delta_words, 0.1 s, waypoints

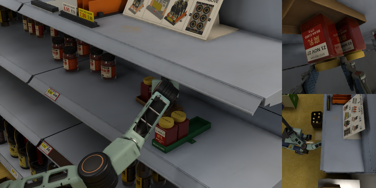R 100 645 1338, 6 34 94, -100 -1 6, 49. Camera 755, 0 46 89, 100 -1 0

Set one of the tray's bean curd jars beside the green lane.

R left 1 up 12 tipaway 0 close 9
